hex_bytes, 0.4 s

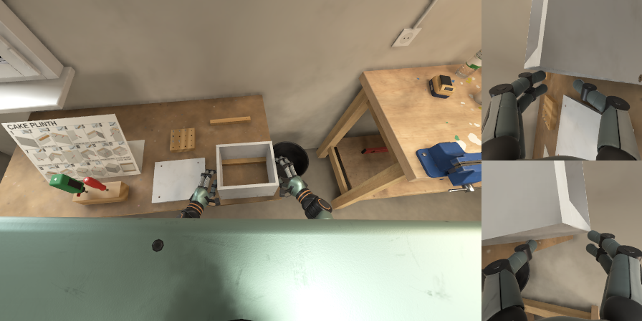R 159 783 332, -49 29 82, 6 -93 37, 78, tips 0 -48 146, 12 47 146, -12 47 147. L -113 793 291, 33 37 87, 13 90 -43, 40, tips 0 26 143, 12 -32 145, -12 -30 146. Base. Camera 894, 0 91 43, 100 0 0

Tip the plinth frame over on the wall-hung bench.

7AB8097D78008008005C58008008008008008008008008007B37F77DE80080080053B80086D8008007287E98007947F3800800800
